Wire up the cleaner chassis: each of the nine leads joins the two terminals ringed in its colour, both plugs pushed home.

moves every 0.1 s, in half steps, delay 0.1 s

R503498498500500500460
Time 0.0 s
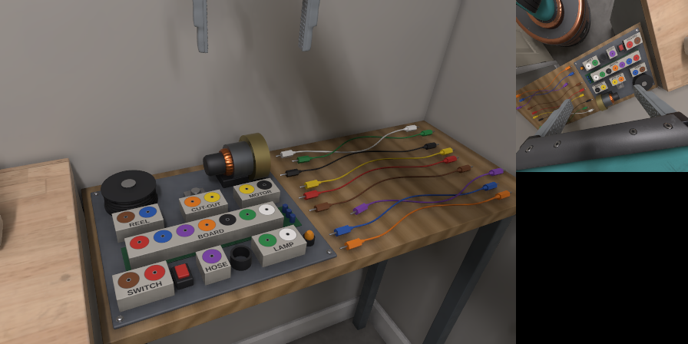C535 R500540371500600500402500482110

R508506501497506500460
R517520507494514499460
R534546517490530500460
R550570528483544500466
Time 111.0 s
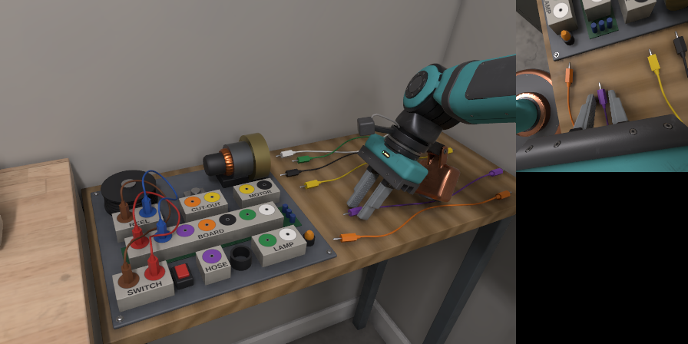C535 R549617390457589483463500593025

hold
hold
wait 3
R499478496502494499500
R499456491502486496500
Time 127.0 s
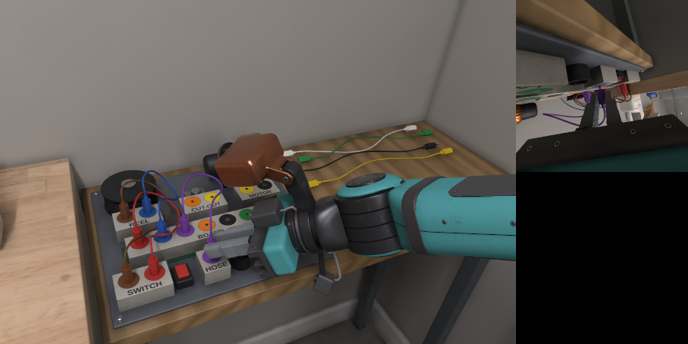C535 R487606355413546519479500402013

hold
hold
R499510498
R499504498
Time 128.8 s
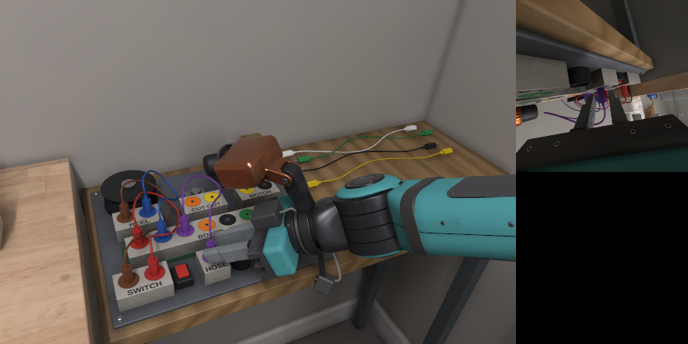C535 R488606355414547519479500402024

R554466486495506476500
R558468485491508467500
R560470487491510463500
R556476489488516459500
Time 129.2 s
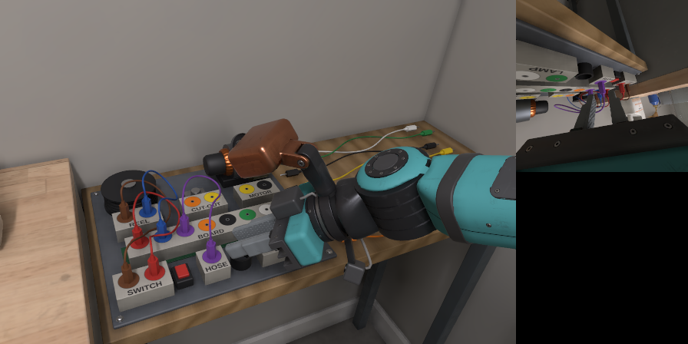C535 R497601353421559519476500403024

R551482496488522455500
R548490498485526454500
R548492505482534454500
R551494510479544453500
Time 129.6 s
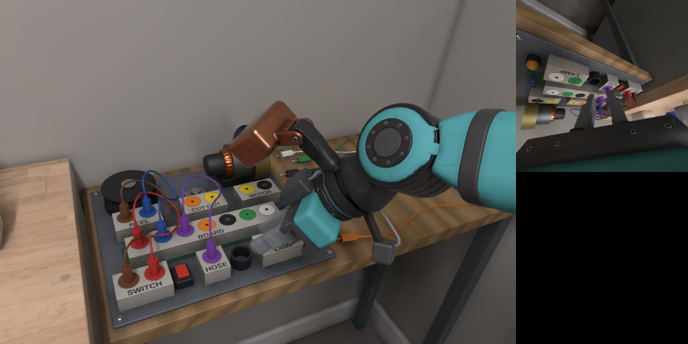C535 R506598352442578522464499407024

R556494517475556454500
R558494520472564456500
R558496523469568460500
R556498524467570464500
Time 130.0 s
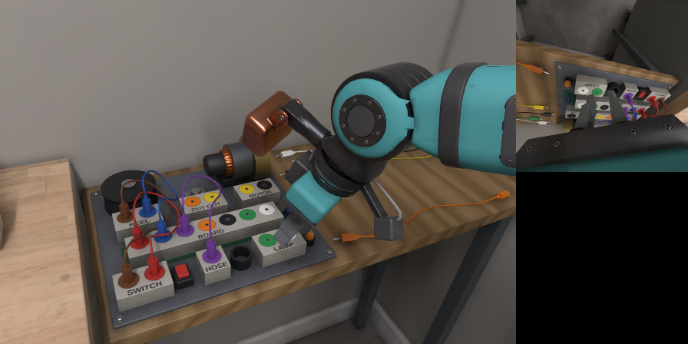C535 R515597355472594522435499424024

R555498525465572471500
R553500526463574475500
R552500525460574482500
R549500524460574485500
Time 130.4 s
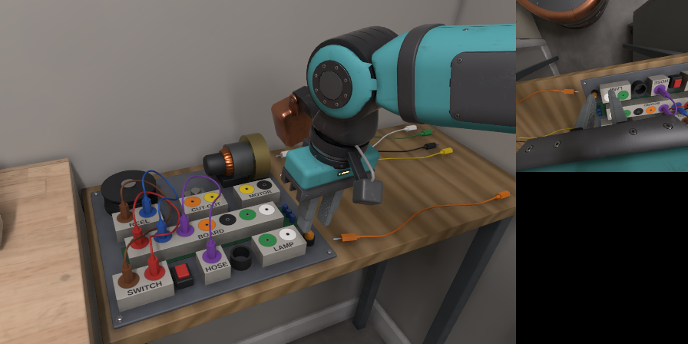C535 R526597360498600505407500464024

R549500524460574492500
R546502524460574496500
R545502522462576502500
R542502521465576505500
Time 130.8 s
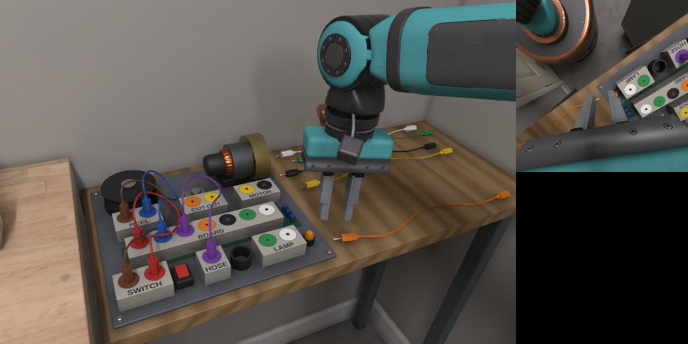C535 R534598365497598482400499510024

R541502520469578508500
R538504519473578510500
R536504519476580512500
R532506517480580514500
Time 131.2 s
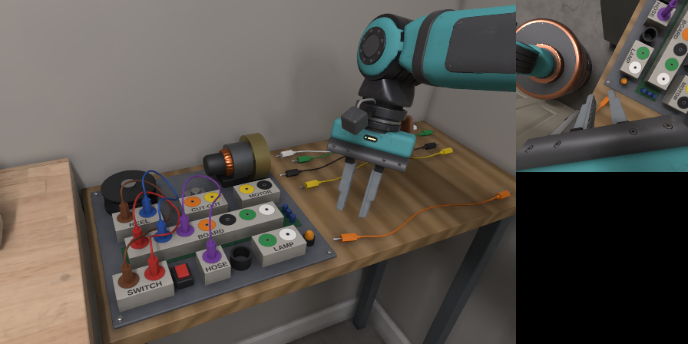C535 R540598368482594470413500550024

R528506515485580513500
R524508513489582513500
R523512511494582512500
R520516511496582512500
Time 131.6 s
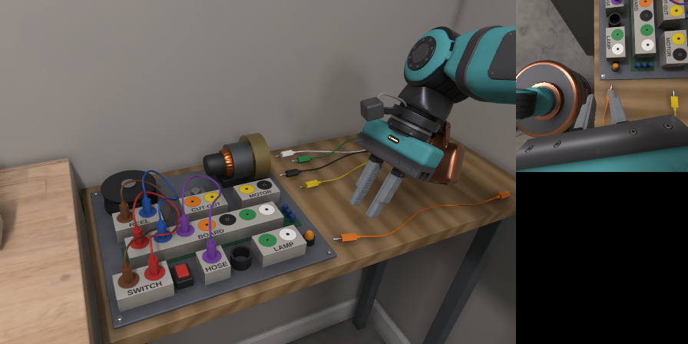C535 R545600371461589476448500585024

R519520509498576511500
R516524508498568511500
R513526508499552508500
R508526504501534504500
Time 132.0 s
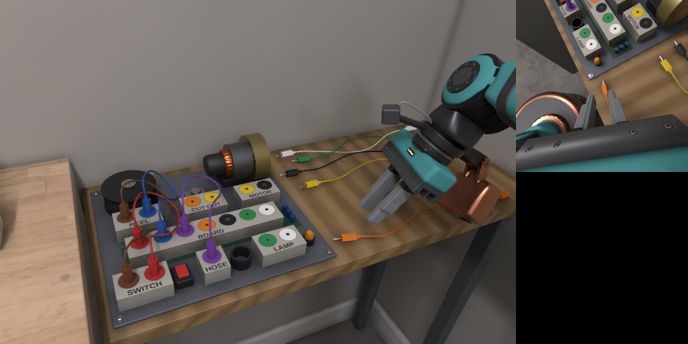C535 R548604373448585495491500600024

R506520501501518502500
hold
R502502499
hold
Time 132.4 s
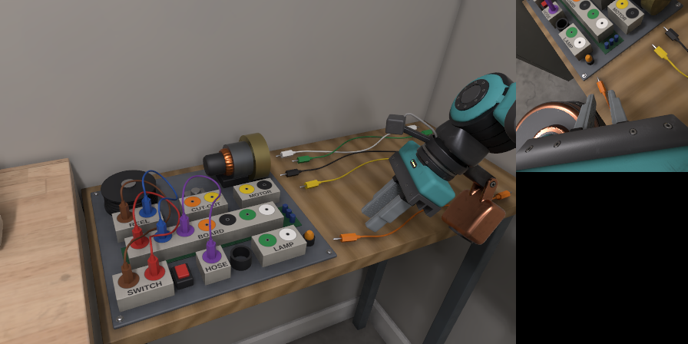C535 R549607373446584502503500600024

hold
hold
hold
R499498498
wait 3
R490512497500498500507
R480528497
R472542498499498498500
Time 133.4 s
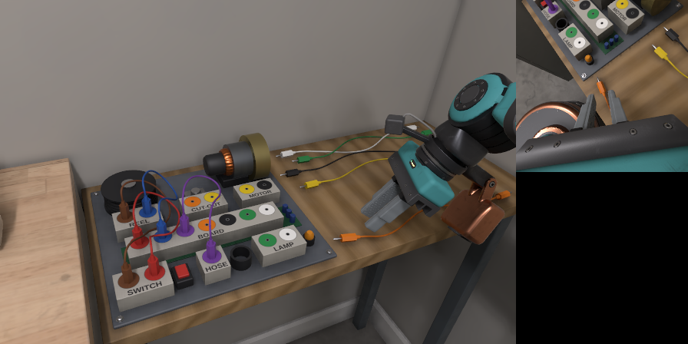C535 R548608373446584501502500600030

R472542498
R477534499
R486522498
R493512497
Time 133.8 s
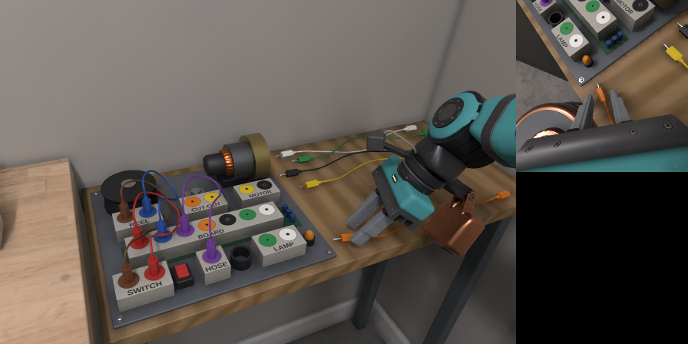C535 R543615373447585500501500600031

hold
hold
hold
R502498499500500500469
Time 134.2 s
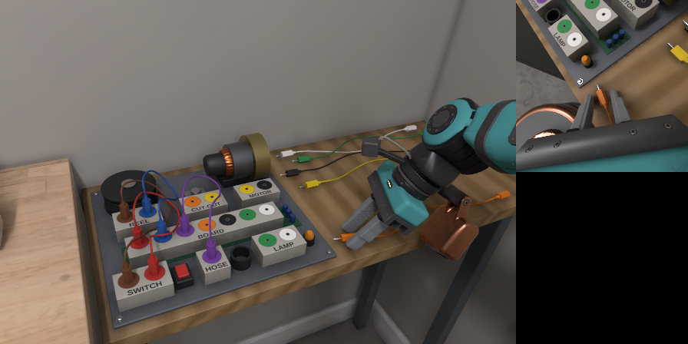C535 R542617373447585500501500600031

hold
hold
hold
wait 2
R498478501502492499500
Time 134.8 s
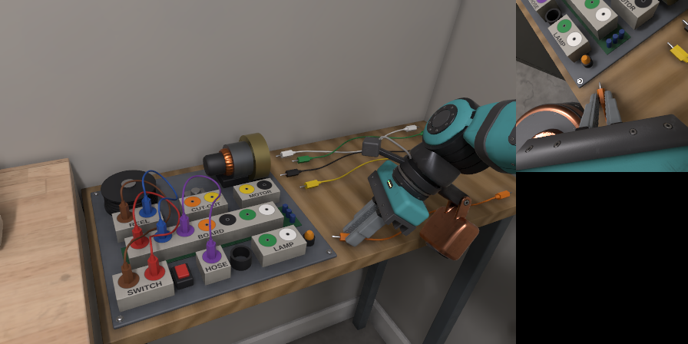C535 R542617373447585500501500600013

R495454503500482497500
R489426508501460492500
R484414512502438486500
R480412514504422482500
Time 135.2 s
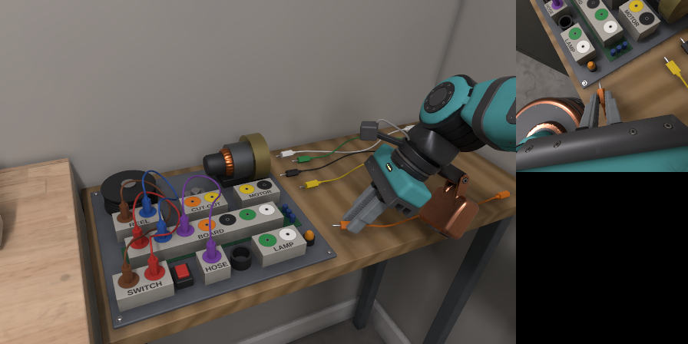C535 R541609374450586494487500599013

R479418515506418481500
R477426516507418483500
R476430517511418485500
R474436519514418485500
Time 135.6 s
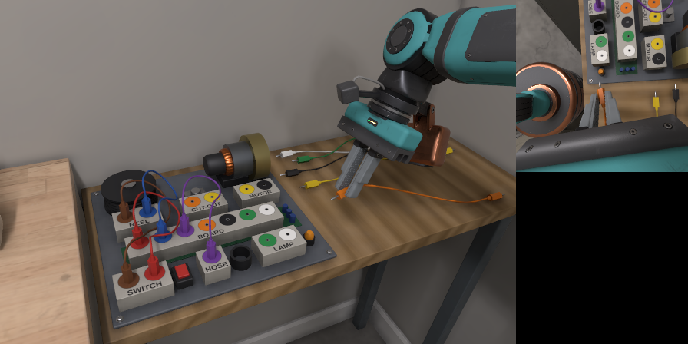C535 R538595377468592477441500581013

R471442518517420486500
R465450520520420486500
R459456522524422488500
R453462524529422492500
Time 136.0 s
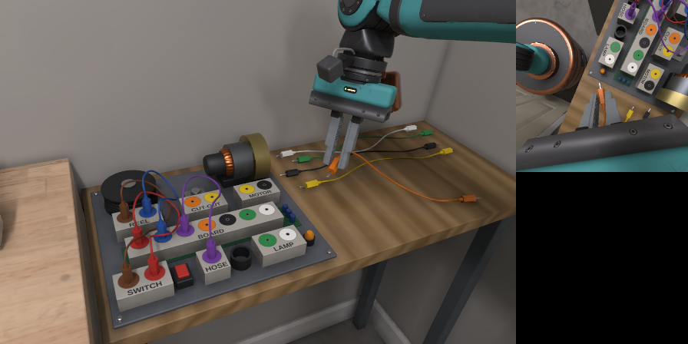C535 R532585381489596476410500543013

R450466526531422495500
R444474528535424497500
R439480528537426501500
R433486530539426507500
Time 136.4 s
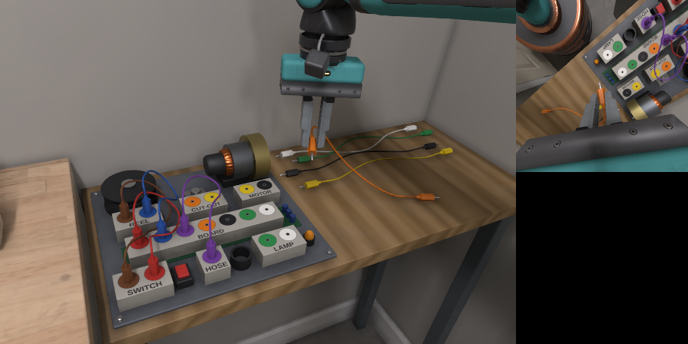C535 R523580386501600493400500496013

R429492531540426511500
R424496532540428518500
R422500528541430523500
R420502525540432528500
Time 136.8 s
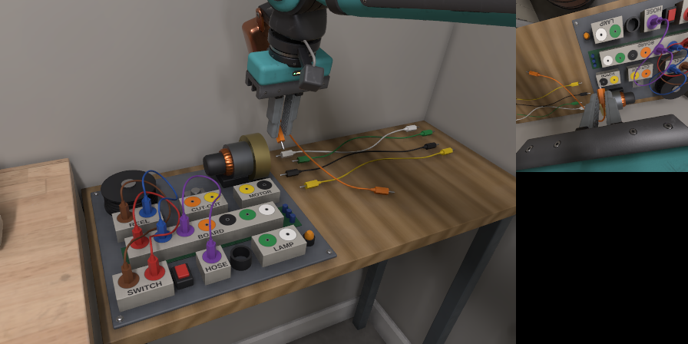C535 R510579392493599515412501453013

R420504522539432534500
R418508516536434541500
R417512507532438546500
R422516497530448550500
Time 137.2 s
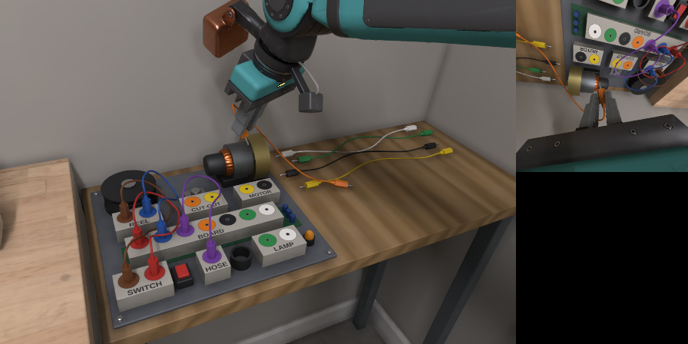C535 R495580396465589528439500421013

R429520489526456550500
R435528485523464550500
R438544485518474546500
R439558487515480541500
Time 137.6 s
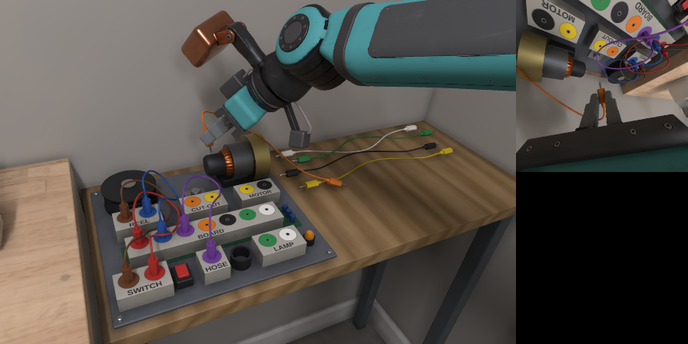C535 R480586393431568526465500406013

R454570494509490530500
R472576498507496520500
R491570491
R505556479
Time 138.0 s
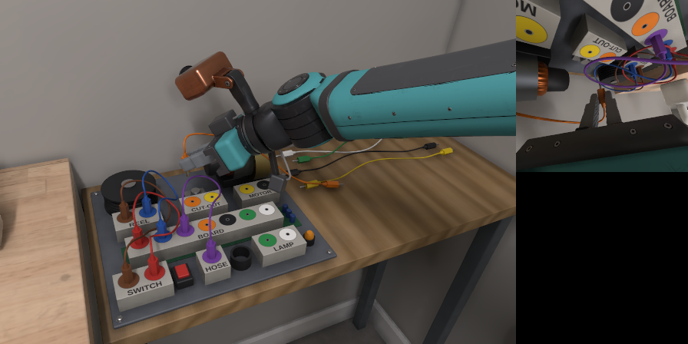C535 R474597393421556526469500405013

R514532468
R518512463
R516498467
R513496476
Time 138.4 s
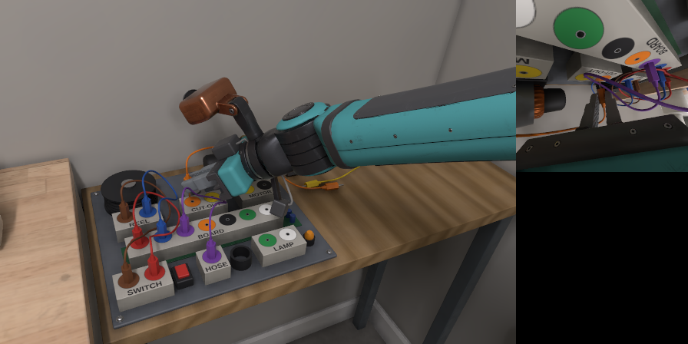C535 R475603388421555526469500405013

R506496488
hold
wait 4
R503496498
hold
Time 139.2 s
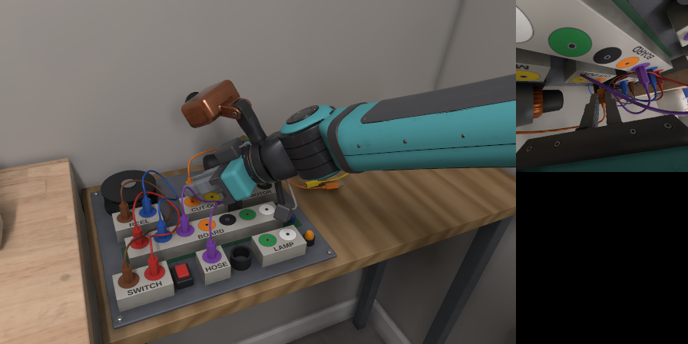C535 R476603386421556526469500405013

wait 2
R503498500
hold
R503502500
R503504500
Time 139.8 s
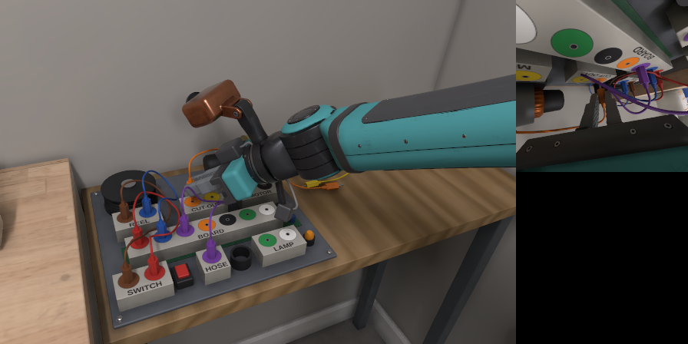C535 R477603386421555526469500405013

R502508499
R502510499
hold
hold
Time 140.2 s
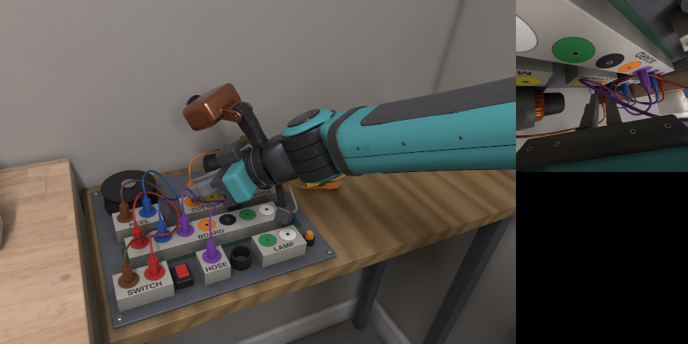C535 R477604386421555526469500405013

hold
R502510499
R502518499
R502526499
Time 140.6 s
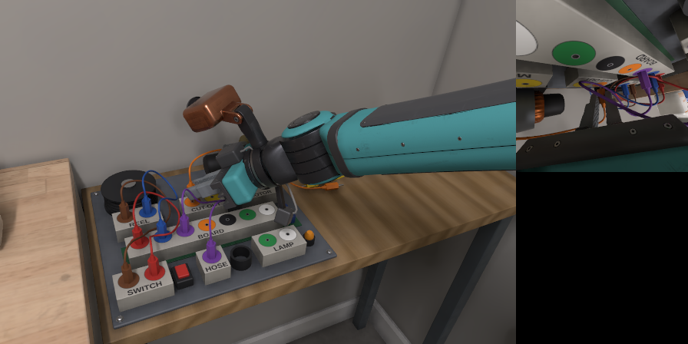C535 R477605386421555526469500405013

R502526499
R502524499
hold
R502510499
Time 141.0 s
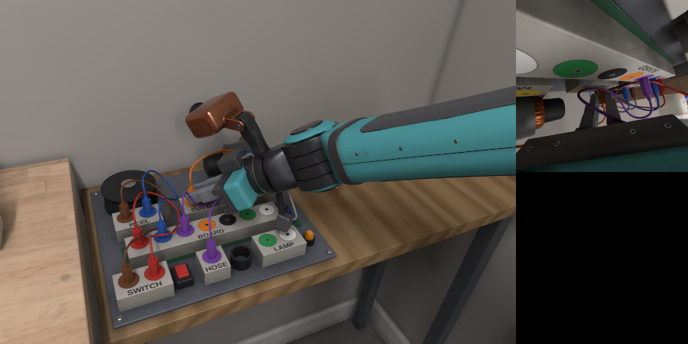C535 R477607386420553526469500405013

R502502499
R502498499
R502494499
hold
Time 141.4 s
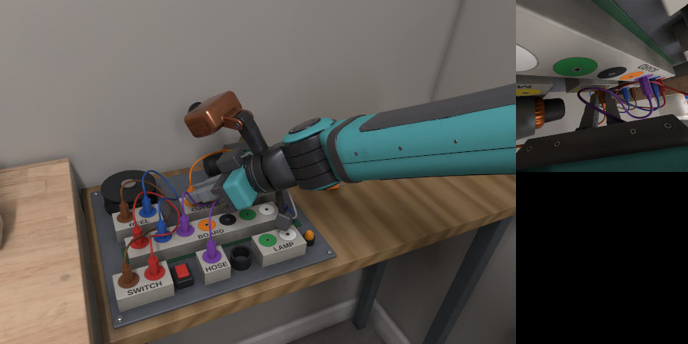C535 R477607386421555526469500405013

hold
R503494500
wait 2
R503494500500500500511
hold
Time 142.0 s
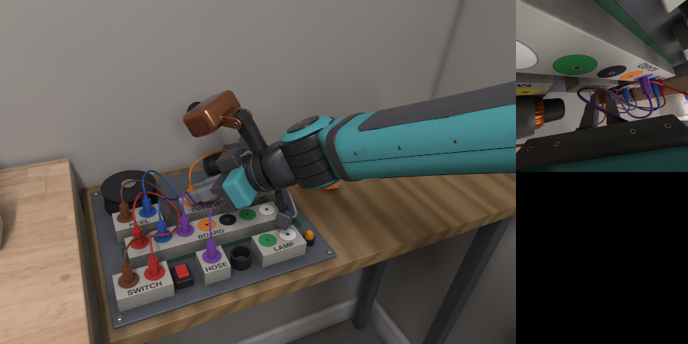C535 R477607386421556526469500405013

hold
hold
R509490496
R523476491
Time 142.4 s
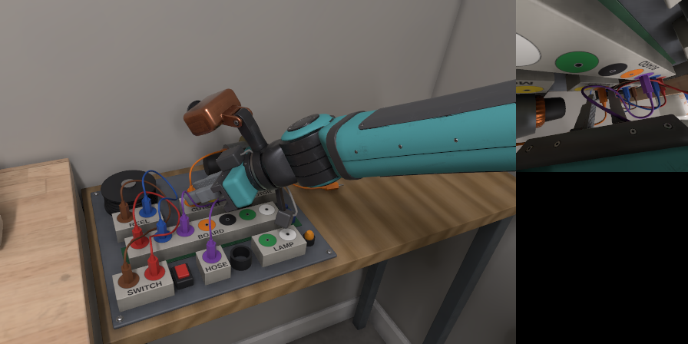C535 R477607386421556526469500405024

R546460485499490496500
R568448481498474487500
R583452490497456475500
R591468511495446462500
